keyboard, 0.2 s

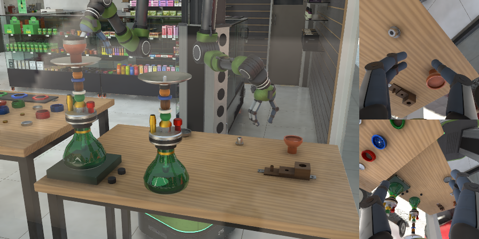R -367 214 1602, 12 98 -13, 75 0 66, 126, tips 0 -72 145, 12 71 146, -12 71 147. L 337 468 1419, 0 100 0, 93 0 36, 50, tips 0 34 145, 12 -33 147, -12 -33 146. Base. Camera 1277, 0 31 95, 100 0 0

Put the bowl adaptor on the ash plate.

R> a1 w1 L> a1 r1 w1 B -10 -34 -4.5
